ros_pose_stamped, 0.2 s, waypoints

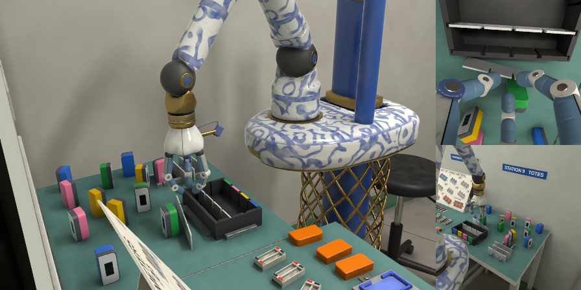R 472 146 100, -1 1 -100, 45 90 1, 22, tips 0 -19 147, 17 10 147, -17 9 146. Base. Camera 791 946 553, -41 -83 -38, -89 46 -4
pose: {position: {x: 0.4722, y: 0.1461, z: 0.1004}, orientation: {x: -0.229, y: -0.973, z: -0.005, w: 0.005}}
gripper: {position: 0.0220}
thumb: {thumb_x: 0.0000, thumb_y: -0.0187, thumb_z: 0.1466}
index: {index_x: 0.0168, index_y: 0.0096, index_z: 0.1467}
middle: {middle_x: -0.0166, middle_y: 0.0093, middle_z: 0.1464}
base: {forward: 0.0000, left: 0.0000, turn_left: 0.000}

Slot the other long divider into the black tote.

pose: {position: {x: 0.4854, y: 0.1391, z: 0.0954}, orientation: {x: -0.346, y: -0.938, z: -0.001, w: 0.000}}
gripper: {position: 0.0221}
thumb: {thumb_x: 0.0000, thumb_y: -0.0179, thumb_z: 0.1466}
index: {index_x: 0.0170, index_y: 0.0099, index_z: 0.1467}
middle: {middle_x: -0.0151, middle_y: 0.0083, middle_z: 0.1464}
base: {forward: -0.0001, left: 0.0004, turn_left: 0.000}
